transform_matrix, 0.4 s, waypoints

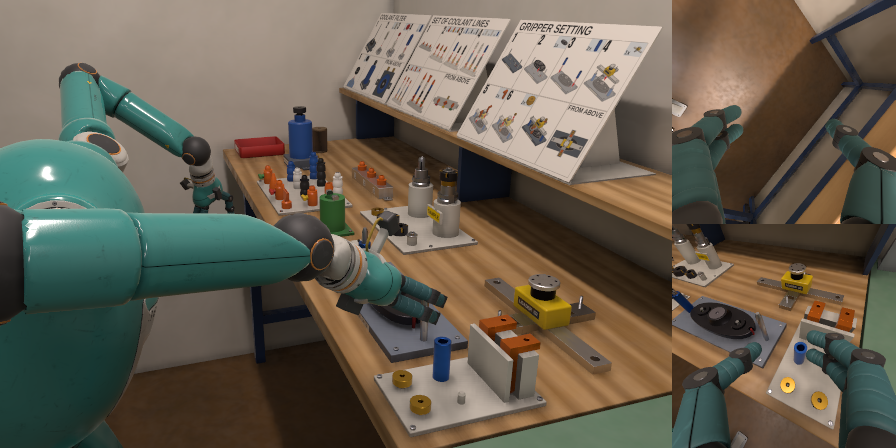R 489 -338 1040, 74 37 -56, 44 -90 -1, 49, tips 0 -34 145, 12 33 146, -12 33 147. L 324 532 857, 18 30 -94, 74 58 33, 94, tips 0 56 146, 12 -54 147, -12 -55 147. Base. Camera 178 -997 1417, 28 89 -35, 95 -30 -1
right matrix: 0.510 0.444 0.737 0.489 0.240 -0.896 0.374 -0.338 0.826 -0.014 -0.563 1.040; gripper: 0.049; thumb: 0.000 -0.034 0.145; index: 0.012 0.033 0.146; middle: -0.012 0.033 0.147
left matrix: -0.645 0.742 0.182 0.324 0.755 0.584 0.297 0.532 0.114 0.329 -0.937 0.857; gripper: 0.094; thumb: 0.000 0.056 0.146; index: 0.012 -0.054 0.147; middle: -0.012 -0.055 0.147
base: 0.000 0.000 0.000

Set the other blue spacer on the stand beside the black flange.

right matrix: 0.496 0.452 0.741 0.488 0.241 -0.892 0.382 -0.365 0.834 -0.011 -0.552 0.983; middle: -0.012 0.032 0.146
left matrix: -0.645 0.742 0.181 0.324 0.755 0.584 0.298 0.533 0.115 0.329 -0.937 0.856; thumb: 0.000 0.057 0.146
